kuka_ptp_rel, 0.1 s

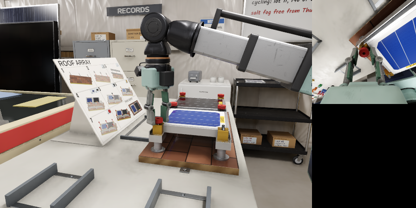R joints -97 106 89 89 0 -106 -144, -27 609 992, 0 0 -100, 88 -48 0, 34. Torso joints 557. Base. Camera -542 378 1157, 89 41 -22, 42 -91 0

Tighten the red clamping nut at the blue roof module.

PTP_REL {A1 0.00, A2 0.00, A3 0.0, A4 0.0, A5 -0.01, A6 0.00, A7 -2.60}
